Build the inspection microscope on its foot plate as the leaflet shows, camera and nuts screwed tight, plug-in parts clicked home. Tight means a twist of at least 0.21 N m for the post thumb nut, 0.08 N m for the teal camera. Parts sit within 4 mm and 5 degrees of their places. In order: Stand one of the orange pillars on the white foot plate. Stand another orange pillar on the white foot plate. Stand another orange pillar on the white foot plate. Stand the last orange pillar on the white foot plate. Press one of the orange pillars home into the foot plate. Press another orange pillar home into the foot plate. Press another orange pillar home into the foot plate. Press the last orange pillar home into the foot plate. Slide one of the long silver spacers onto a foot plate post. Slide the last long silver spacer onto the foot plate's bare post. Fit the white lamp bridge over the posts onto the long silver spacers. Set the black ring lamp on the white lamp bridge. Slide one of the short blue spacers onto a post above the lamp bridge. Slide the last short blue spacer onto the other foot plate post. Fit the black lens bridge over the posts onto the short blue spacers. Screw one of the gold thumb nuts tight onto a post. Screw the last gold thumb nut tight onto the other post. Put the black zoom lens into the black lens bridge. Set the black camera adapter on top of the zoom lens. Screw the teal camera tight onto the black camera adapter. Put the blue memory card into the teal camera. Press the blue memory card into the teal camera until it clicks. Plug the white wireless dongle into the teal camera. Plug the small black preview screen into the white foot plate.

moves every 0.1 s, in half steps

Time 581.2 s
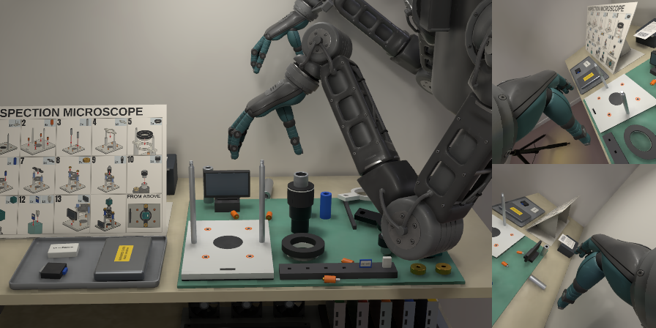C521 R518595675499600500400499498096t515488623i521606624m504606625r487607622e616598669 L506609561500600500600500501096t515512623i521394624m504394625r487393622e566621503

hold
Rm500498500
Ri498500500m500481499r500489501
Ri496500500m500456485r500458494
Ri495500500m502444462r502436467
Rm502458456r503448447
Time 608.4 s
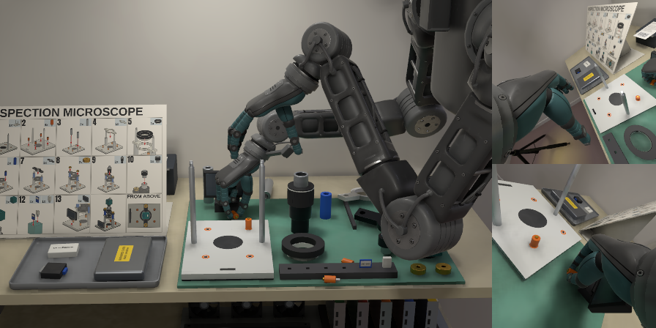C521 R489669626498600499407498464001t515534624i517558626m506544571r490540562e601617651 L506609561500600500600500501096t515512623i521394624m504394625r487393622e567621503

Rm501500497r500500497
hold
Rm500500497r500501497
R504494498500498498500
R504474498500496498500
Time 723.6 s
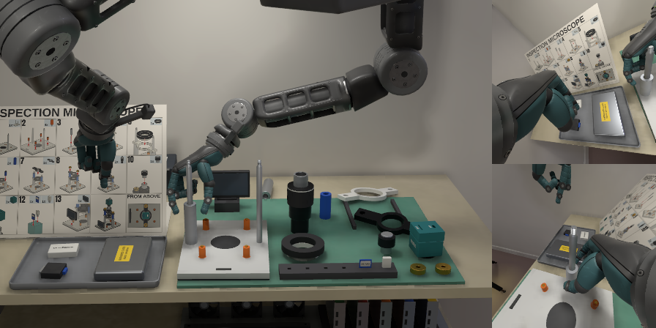C521 R467650588499587450400500502028t515517625i516576626m506544570r490541562e578581611 L428627563500600500543500410000t521456580i517452625m506457575r490460566e431534462

Rm500499504
Rr500500502
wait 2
R500496504
R500480512
R501462526
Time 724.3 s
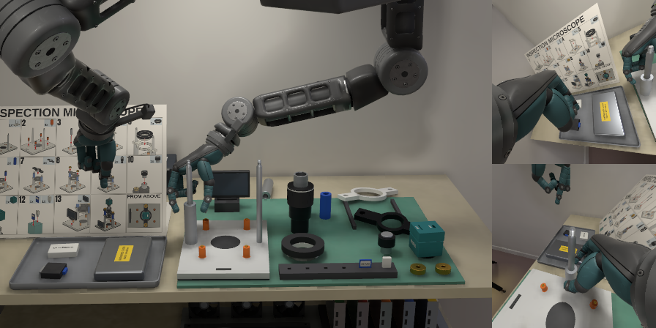C521 R467648589499587450400500502027t516518625i516576626m506543574r490540566e578581612 L428627563500600500543500410000t521456580i517452625m506457575r490460566e431534462

R511452542506500498500
R523456558514502498500
R539472569526502497500 L500500500
R551490575534502499500
R558498579538502499500
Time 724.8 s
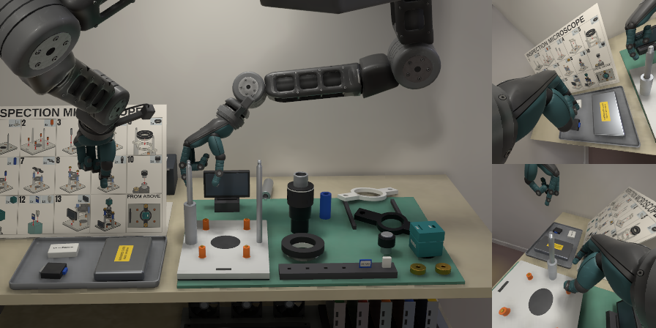C521 R474640605499594465400500503027t515518625i516576626m506543574r490540566e587579618 L428627563500600500543500410000t521456580i517452625m506457575r490460566e431534462

R560498581538504497500
R558498581538504497500e554482503
R558500581540504497500
R558502579540504497500
R558500579538504497500
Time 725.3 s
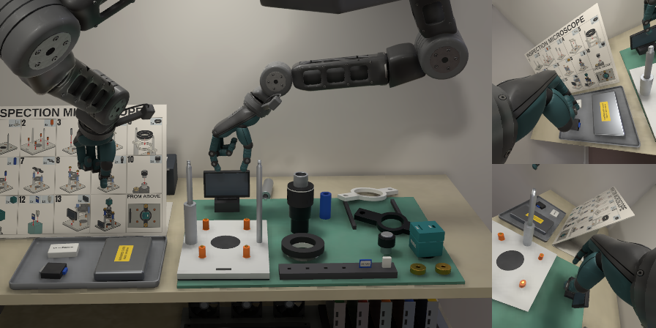C521 R490640626501600498400501507027t515518625i516576626m506543574r490540566e602574619 L428627563500600500543500410000t521456580i517452625m506457575r490460566e431534462

R558500581538502497500
R558502581540502497500
R556508577540504497500
R551518569538504497500
R541540555538504497500
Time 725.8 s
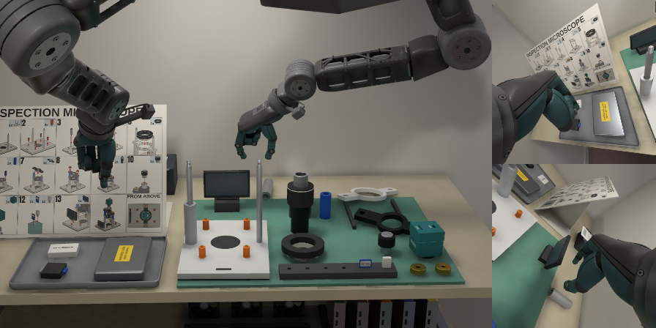C521 R504641648503595531400500510027t515518625i516576626m506543574r490540566e612569617 L428627563500600500543500410000t521456580i517452625m506457575r490460566e431534462

R529564541540504497500
R519582526536504497500
R512588518530502497500
R508570518518500500500
R504546518508500500500
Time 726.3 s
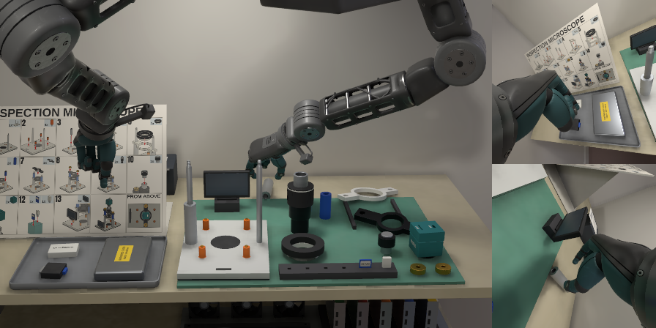C521 R509657656506583555401499512027t515518625i516576626m506543574r490540566e604574600 L428627563500600500543500410000t521456580i517452625m506457575r490460566e431534462

R502522516
R500510506
hold
hold
hold
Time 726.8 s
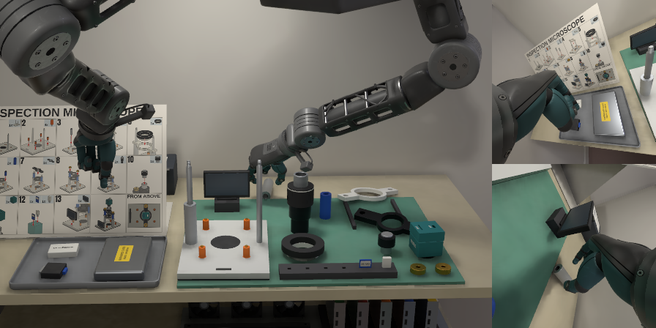C521 R509662658506582557401499512027t515518625i516576626m506543574r490540566e602575599 L428627563500600500543500410000t521456580i517452625m506457575r490460566e431534462

R498514508
R500526514
R500534520
R502532520500498500500
R500528520
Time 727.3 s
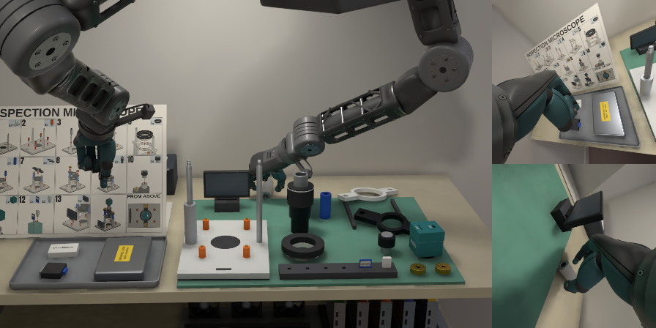C521 R509669662506582557401499511027t515518625i516576626m506543574r490540566e598577600 L428627563500600500543500410000t521456580i517452625m506457575r490460566e431534462

R502522516
R500514508
hold
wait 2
Rt499505500i499495500
hold
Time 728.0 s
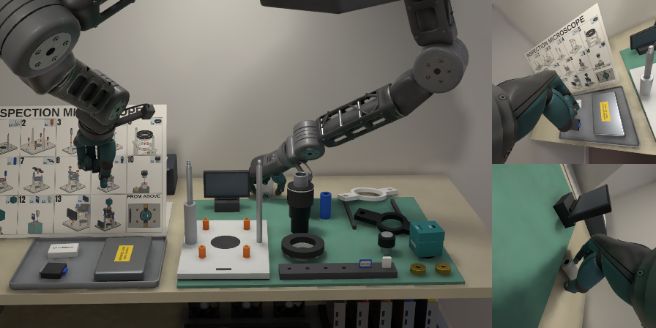C521 R510671664505582557401499511026t515518625i516576626m506543574r490540566e596578601 L428627563500600500543500410000t521456580i517452625m506457575r490460566e431534462

Rt500505500i500494500
Rt500505500i500494500
Rt500505500i500494500
Rt500505500i500494500
Rt500505500i500494500
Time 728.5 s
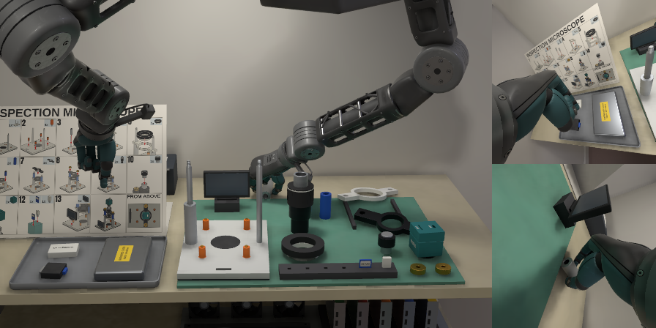C521 R510671664505582557401499511013t515527625i515566626m506543574r490540566e596578601 L428627563500600500543500410000t521456580i517452625m506457575r490460566e431534462

Rt500505500i500494500
Rt500501499i500497499
Rt501507498i502492498m500500499r500500499
Rt501513496i502487496m500500497r500500497
Rt502517495i503484495
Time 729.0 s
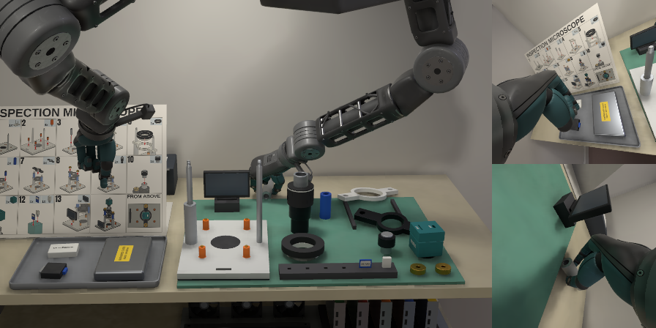C521 R510671664505582557401499511010t515529624i516563626m507544572r490540564e596578601 L428627563500600500543500410000t521456580i517452625m506457575r490460566e431534462

Ri502485495m500500497r500500497
Rt501517495i502484495m500500497r500500497
R500488500498500500500m500500497
R502466498m500500497r500500497
R504448488490500500500
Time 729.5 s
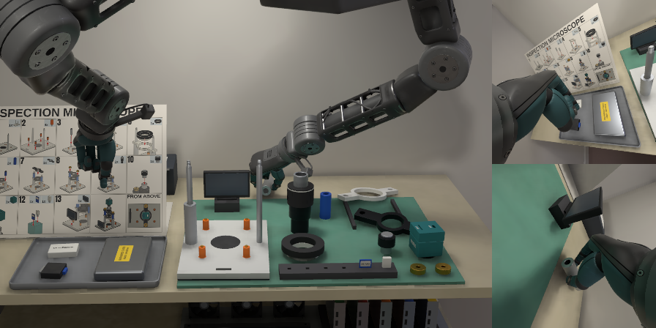C521 R510667663505583556401499511009t515529624i515563626m507544568r490540560e599577603 L428627563500600500543500410000t521456580i517452625m506457575r490460566e431534462

R509444464478498500500m500500497r500501497
R513442448468496501500
R517442438462494499500
R515442438460494499500t502517495m500500497r500501498
R515442438458494499500
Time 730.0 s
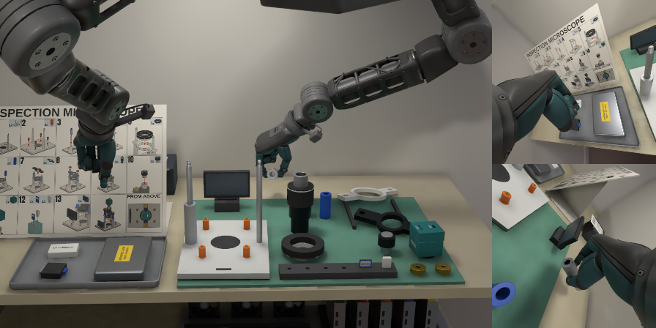C521 R513653648504596529400502507009t515529624i515563626m507544564r490542557e614566620 L428627563500600500543500410000t521456580i517452625m506457575r490460566e431534462

R517442436458494499500
R515442438460494499500m500501499r500501499
R513444438460494499500
R509444440460494499500
R503442442458494499500
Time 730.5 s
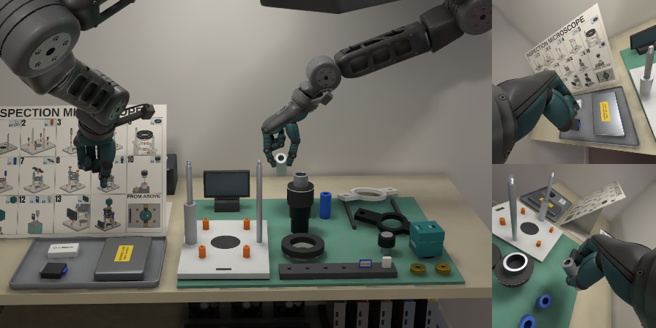C521 R517638630505600494400505500010t515529624i515563626m507545563r490543555e621554637 L428627563500600500543500410000t521456580i517452625m506457575r490460566e431534462

R497442442458494501500
R491444442460494501500
R487446440460496499500
R481446440460496499500
R477446440460494499500
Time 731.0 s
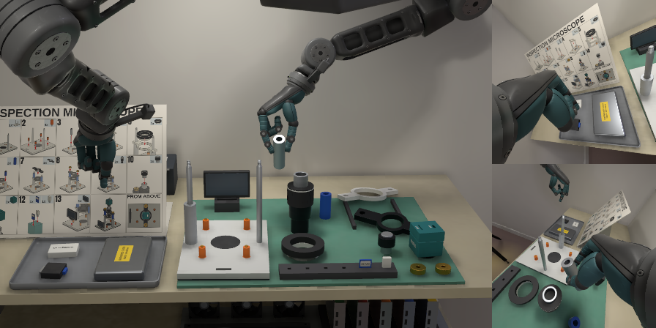C521 R514624614507592460400504494010t515529624i515563626m507545563r490543555e619547648 L428627563500600500543500410000t521456580i517452625m506457575r490460566e431534462

R473448443460494499500
R471448441458494499500
R471448441458494499500
R471448439458494499500
R471450441460496499500
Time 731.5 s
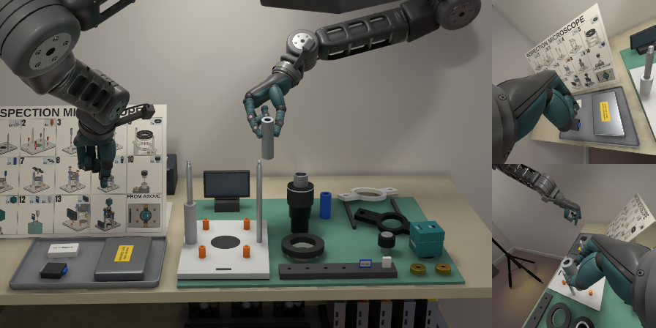C521 R507610597511572431401502487010t515529624i515563626m507545563r490543555e612553648 L428627563500600500543500410000t521456580i517452625m506457575r490460566e431534462

R473452443462496499500
R479470454470496499500
R485494470480498500500
R494510486
R500510494496500500500
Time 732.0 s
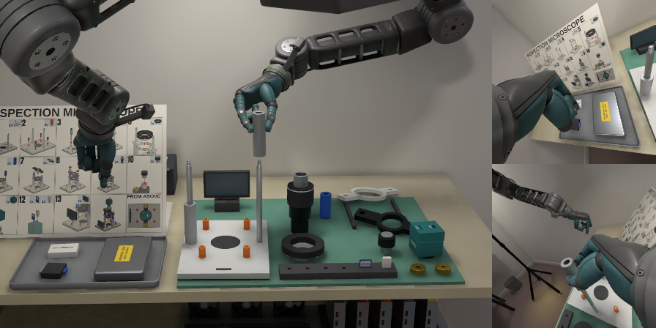C521 R503606588512558419401500485010t515529624i515563626m507545563r490543555e608560644 L428627563500600500543500410000t521456580i517452625m506457575r490460566e431534462

hold
R500502500
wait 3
R500500500
R500504498500500504500
R500508498
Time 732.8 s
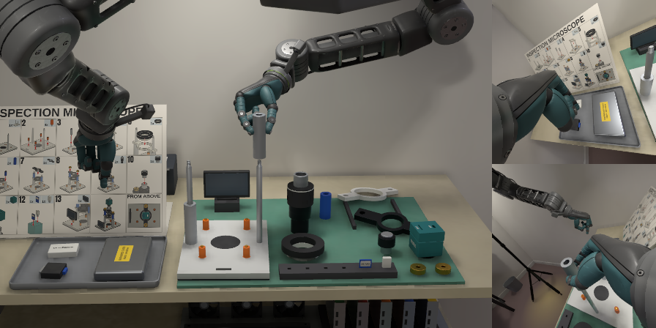C521 R503607588512557419401498484010t515529624i515563626m507545563r490543555e608560643 L428627563500600500543500410000t521456580i517452625m506457575r490460566e431534462

R500510498
R500510500
R500512500
R500512500
R500512502
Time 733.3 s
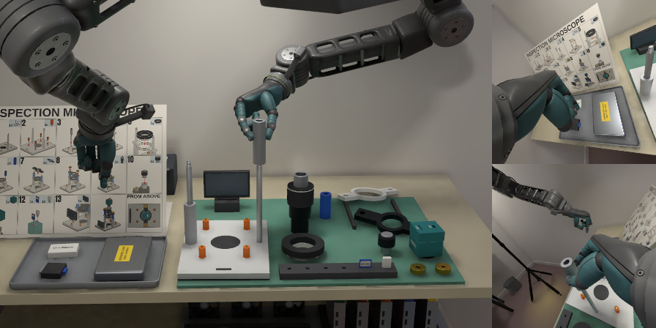C521 R503610588511557419401498484010t515529624i515563626m507545563r490543555e607561642 L428627563500600500543500410000t521456580i517452625m506457575r490460566e431534462

R500510502
R500510500
R500512500
R500512500
R500508500
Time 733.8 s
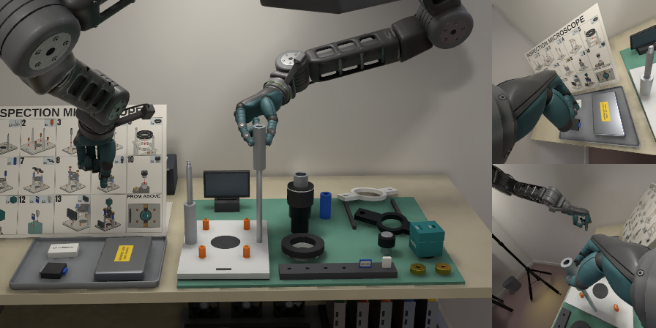C521 R503613588512557419401498484010t515529624i515563626m507545563r490543555e607562641 L428627563500600500543500410000t521456580i517452625m506457575r490460566e431534462

hold
hold
hold
R500526500
R500554500
R500578500
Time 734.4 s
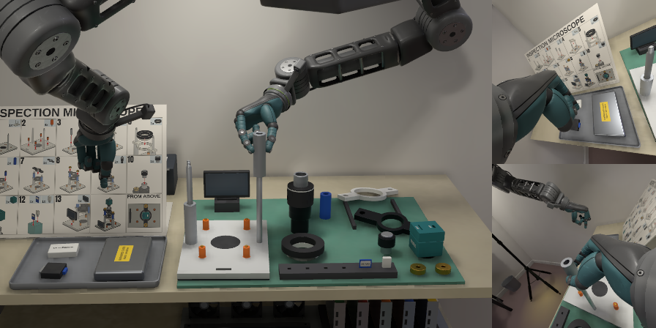C521 R503616588512557419401498484010t515529624i515563626m507545563r490543555e606564639 L428627563500600500543500410000t521456580i517452625m506457575r490460566e431534462

R500588500
R500596500
R500598498
R500594498
R500588500
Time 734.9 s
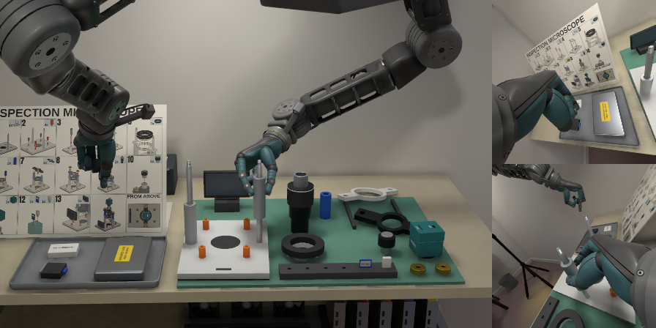C521 R503642588511557419401498485010t515529624i515563626m507545563r490543555e598572630 L428627563500600500543500410000t521456580i517452625m506457575r490460566e431534462

R500570500
R500550500
R500532500
R500522500
hold
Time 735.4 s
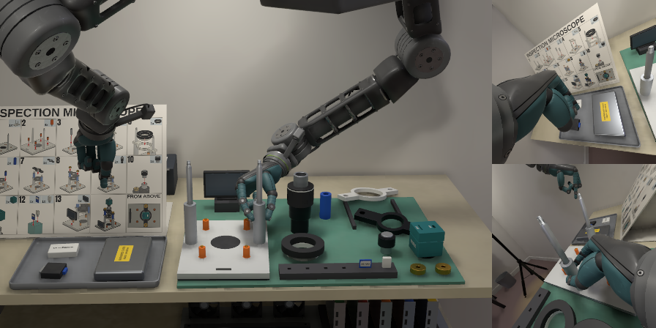C521 R503654588511557419401498485010t515529624i515563626m507545563r490543555e592576626 L428627563500600500543500410000t521456580i517452625m506457575r490460566e431534462

Rt502516496i503483494
R500502500502500500500
hold
Rt500512497i502488496
R502502500t499505499i500496499
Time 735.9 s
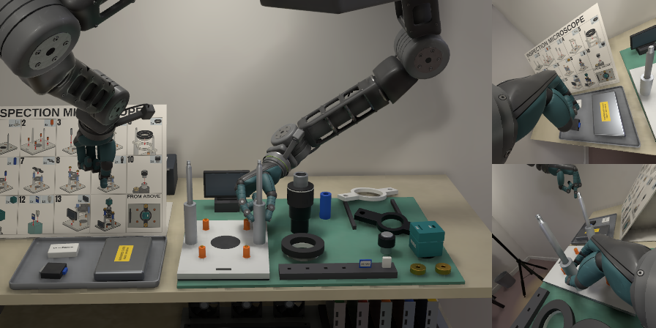C521 R503655588511558419401498485010t517528625i516562625m507545563r490543555e592576626 L428627563500600500543500410000t521456580i517452625m506457575r490460566e431534462

Rt500499500i500501500
Rt500497500i500503500
Rt500495500i500505500
Rt499484499i500518499m500499505r500498505
Rt499474499i500528499m500499506r500499505
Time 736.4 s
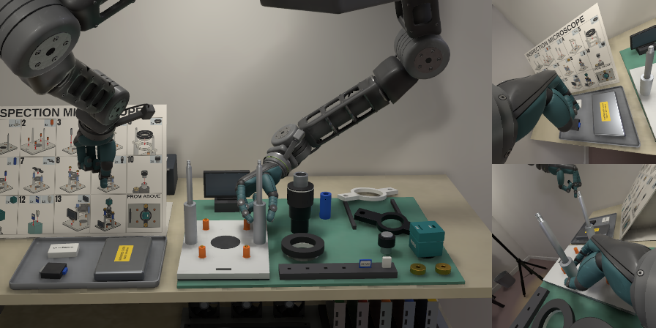C521 R503655588511558419401498485016t516524625i515567625m507545563r490543555e592576626 L428627563500600500543500410000t521456580i517452625m506457575r490460566e431534462

Rt499468499i500532500m499500507r500499505
Rt499476499i500522500m499500506r500499506
Ri500512499m500500505
Ri500504499r500499504
Rm500500502
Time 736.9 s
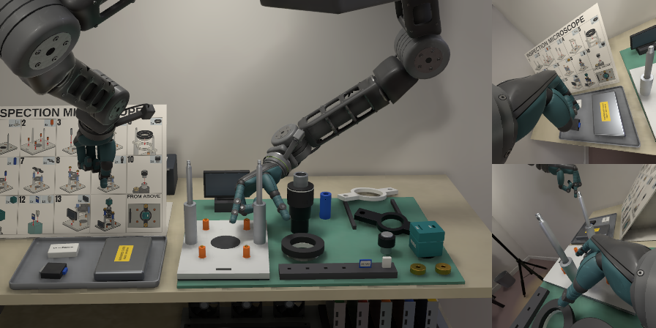C521 R503655588511558419401498485069t515489623i515603625m506544573r490540565e592576626 L428627563500600500543500410000t521456580i517452625m506457575r490460566e431534462

Rr500500501
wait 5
R500496504
R496486520
R493474540
R489464556504502492500
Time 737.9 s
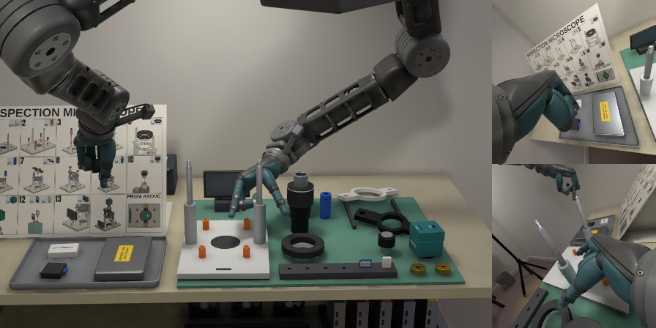C521 R503652592511558419401498485070t515489623i515604624m506544574r490540566e592575628 L428627563500600500543500410000t521456580i517452625m506457575r490460566e431534462

R485460560506504482500
R483464552509504474500
R481470544513506468500
R487474540515508464500
R493476540515508464500
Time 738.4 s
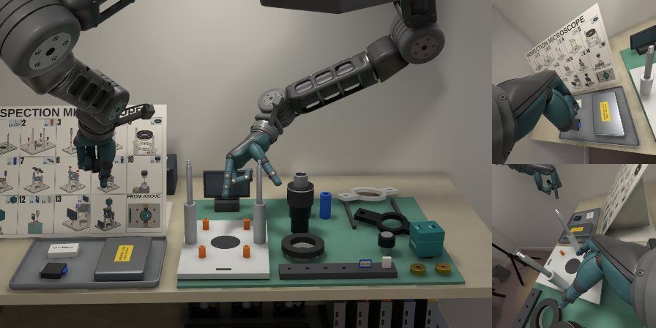C521 R499644605522561424403522490070t515489623i515604624m506544574r490540566e592569641 L428627563500600500543500410000t521456580i517452625m506457575r490460566e431534462

R503482540515510464500
R511486538517510466500
R523490538519512468500
R531494535521514470500
R539498535523514470500
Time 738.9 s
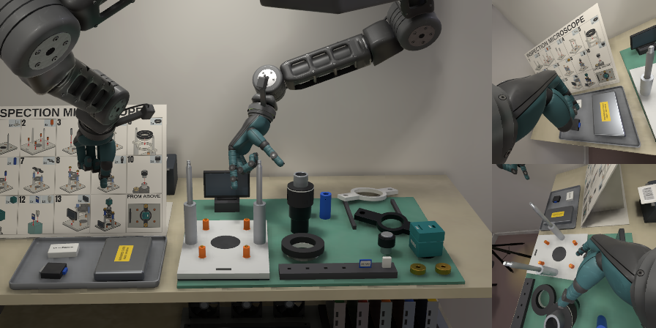C521 R502640614532564431412548503070t515489623i515604624m506544574r490540566e593564649 L428627563500600500543500410000t521456580i517452625m506457575r490460566e431534462

R541498535523514472500
R543498537525516473500
R547500537526516475500
R549500537528518477500
R549498539530518479500
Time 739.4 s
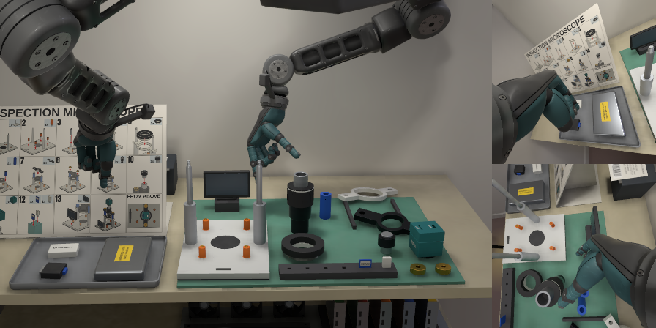C521 R515640625539571441429564530070t515489623i515604624m506544574r490540566e598558653 L428627563500600500543500410000t521456580i517452625m506457575r490460566e431534462

R551498541532518483500
R553498543532518485500
R557498545532520489500
R559498547534520493500
R563498549534518497500
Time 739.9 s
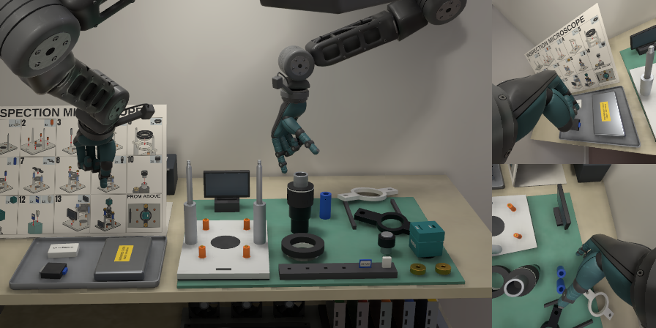C521 R529640637539581456444559559070t515489623i515604624m506544574r490540566e607550655 L428627563500600500543500410000t521456580i517452625m506457575r490460566e431534462

R565500549536518501500e542450511
R569502551536518507500
R575508549534516511500
R585518542530514519500
R595528534529512525500
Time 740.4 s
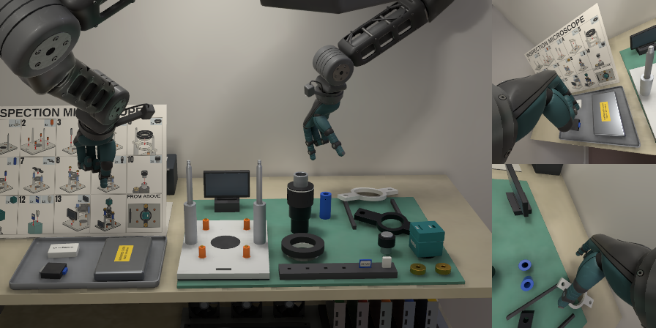C521 R547642650526594477452533581070t515489623i515604624m506544574r490540566e619535657 L428627563500600500543500410000t521456580i517452625m506457575r490460566e431534462

R603536530523510532500
R603540530517506534500
R599544528509502536500
R586548522505500532500
R554548511500500520500
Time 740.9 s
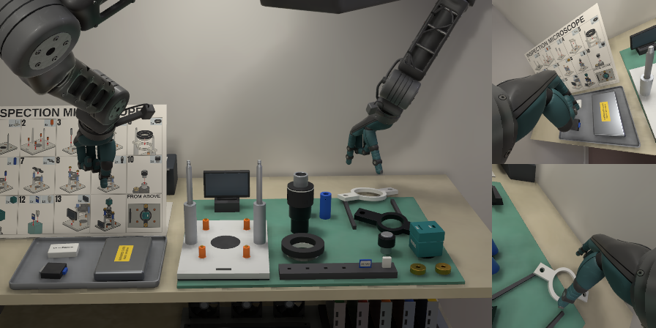C521 R571653657498599488449509586070t515489623i515604624m506544574r490540566e627525655 L428627563500600500543500410000t521456580i517452625m506457575r490460566e431534462

R520542502500500510500
R500526498
R498512500
hold
hold
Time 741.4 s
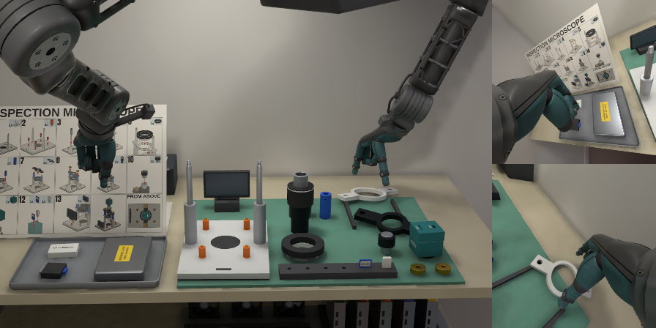C521 R573659657494599488449507586070t515489623i515604624m506544574r490540566e628529651 L428627563500600500543500410000t521456580i517452625m506457575r490460566e431534462

hold
R500514500e496514496
R498530498e496530486
R496540496
R498540496
R500534496
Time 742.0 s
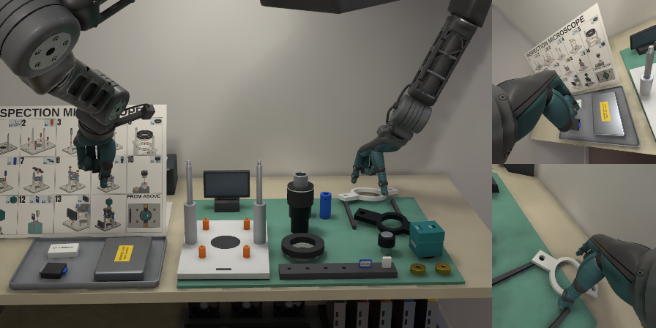C521 R573666657494599489449507586070t515489623i515604624m506544574r490540566e628536647 L428627563500600500543500410000t521456580i517452625m506457575r490460566e431534462

R498526496
R498516498
hold
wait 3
Rt500508501i500495501
hold
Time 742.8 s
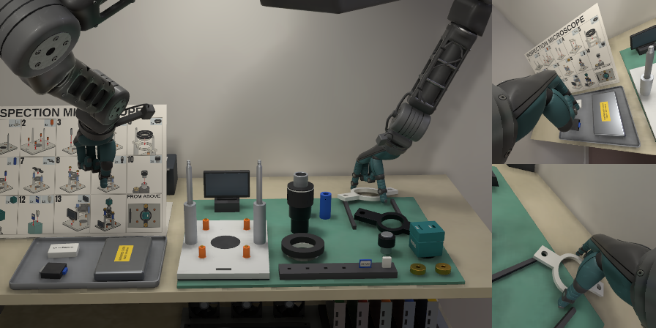C521 R573670656494599489449507586070t515489623i515604624m506544574r490540566e627540645 L428627563500600500543500410000t521456580i517452625m506457575r490460566e431534462

Ri500493501
Rt500504500i500494500
Rt500501500i500498500
Rt500509501i500494501m500500499r500500499
Rt500516502i500487503m500500497r500500497
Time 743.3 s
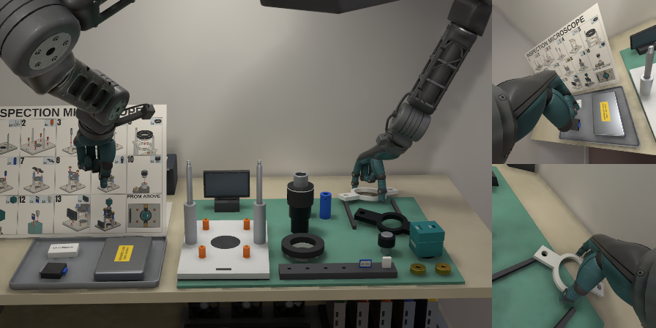C521 R573670656494599489449507586058t515498624i515597625m506544574r490540565e627540645 L428627563500600500543500410000t521456580i517452625m506457575r490460566e431534462

Rt500519502i500482503
Rt501517501m500500497r500500497
Rt501518501i501481501m500500497r500500497
R500496500m500500497
R498478498m500500497r500500497
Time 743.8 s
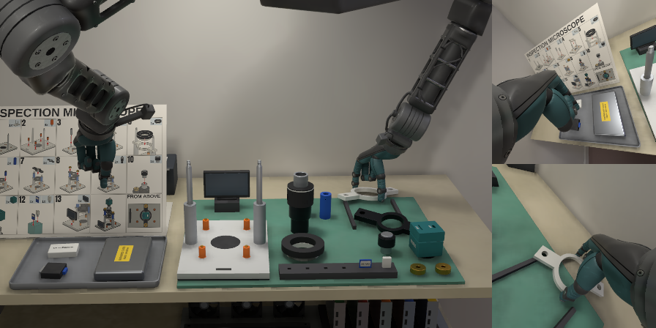C521 R573669656494599489449507586056t515499625i516596626m506544569r490540561e627539645 L428627563500600500543500410000t521456580i517452625m506457575r490460566e431534462

R494458498500496500500m500500497r500501497
R480452490502484500500
R464458483502470500500m500500497r500501498
R452462475500462502500
R450460477500460502500m500500497r500501498
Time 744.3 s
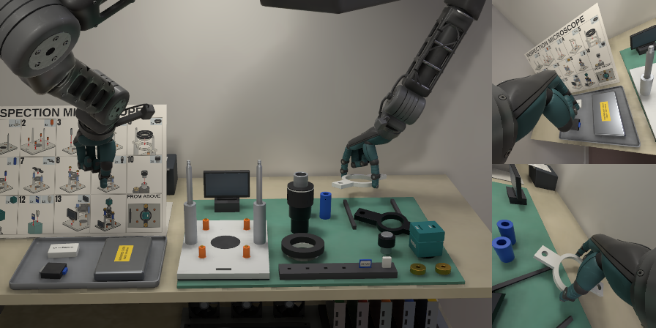C521 R566659653496599489435506576057t515499625i516596626m506544565r490542557e627531651 L428627563500600500543500410000t521456580i517452625m506457575r490460566e431534462

R450460477502460502500
R450460475502460502500
R449460473500460504500
R448460477500460504500
R450460477500460502500
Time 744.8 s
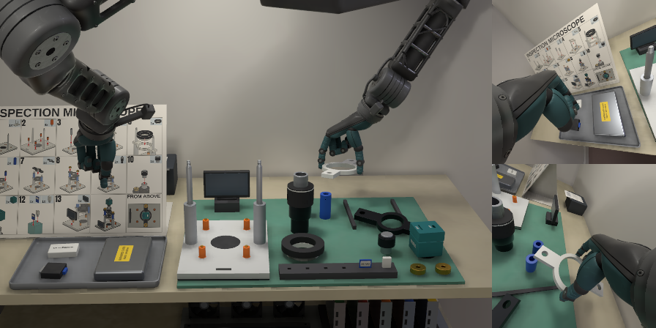C521 R552648646498599489411503545056t515499625i516596626m506544563r490542556e624526657 L428627563500600500543500410000t521456580i517452625m506457575r490460566e431534462

R450460475502460502500
R450460475502460502500
R450460475500460502500
R448460477500460502500
R450460477502460504500
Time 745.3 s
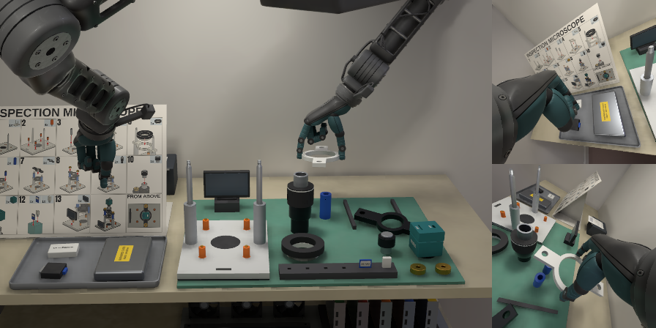C521 R540638640500600490401502511056t515499625i516596626m506544563r490542556e620522663 L428627563500600500543500410000t521456580i517452625m506457575r490460566e431534462

R450462475502460504500
R452462475502460502500
R452462475502460502500
R452464475502460502500
R451468471500460502500
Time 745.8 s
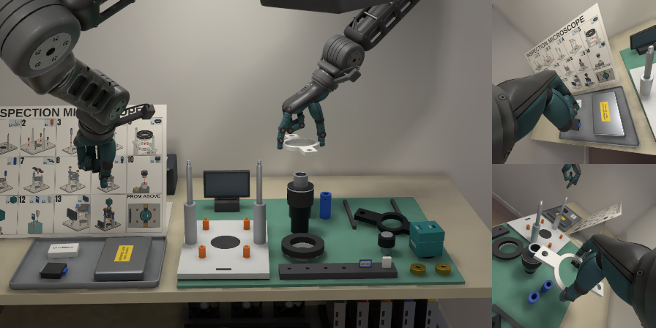C521 R528629634501600492402499480056t515499625i516596626m506544563r490542556e613521668 L428627563500600500543500410000t521456580i517452625m506457575r490460566e431534462

R451470467500460502500
R453472461502460502500
R453476457502460502500
R455480453500460502500
R455484451500458502500
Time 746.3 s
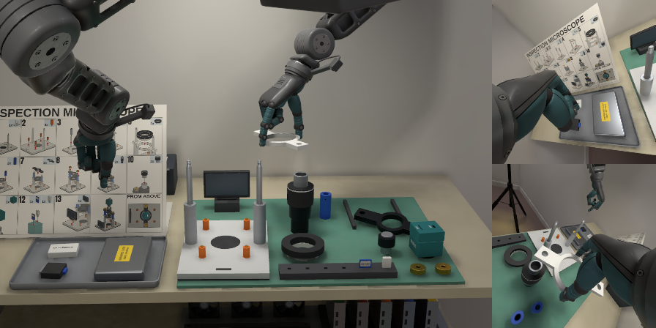C521 R515622623502600494417498445056t515499625i516596626m506544563r490542556e601525674 L428627563500600500543500410000t521456580i517452625m506457575r490460566e431534462

R457486449502458502500
R457486449502460502500
R457486447502460502500e424524511
R457488447502460502500
R455488447502460502500
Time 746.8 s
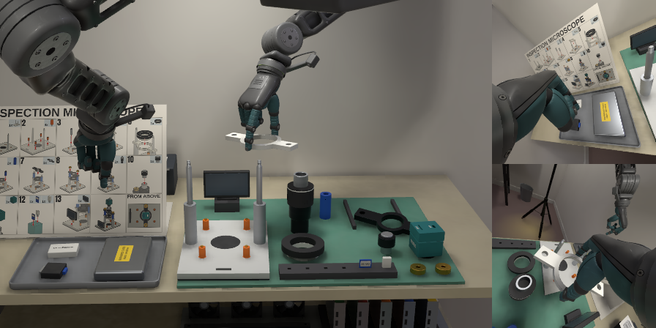C521 R504619610502600497442498419056t515499625i516596626m506544563r490542556e584531677 L428627563500600500543500410000t521456580i517452625m506457575r490460566e431534462

R457488447500460502500
R457486447500460502500
R457488447502460502500
R457488447502460502500
R457488447502460502500
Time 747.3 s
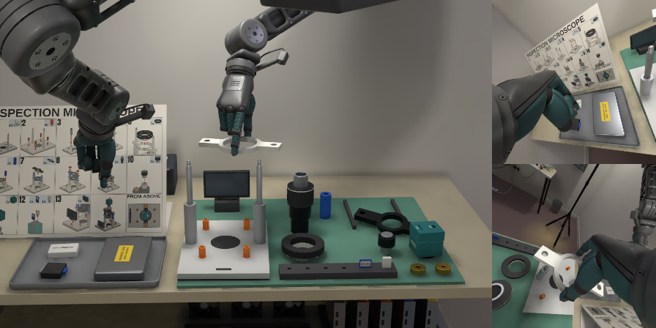C521 R493616596501600499474499403056t515499625i516596626m506544563r490542556e562537675 L428627563500600500543500410000t521456580i517452625m506457575r490460566e431534462

R459488449500462502500e412508480
R461488451500464502500
R471502465502474502500
R484516478502486502500
R494520492500494500500
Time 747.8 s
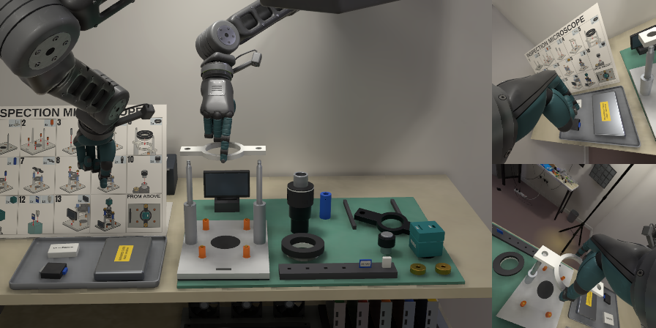C521 R486617587500600500497500400056t515499625i516596626m506544563r490542556e544539670 L428627563500600500543500410000t521456580i517452625m506457575r490460566e431534462

R498510498
hold
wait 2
R500500500
R502504502
R502506504502500502500
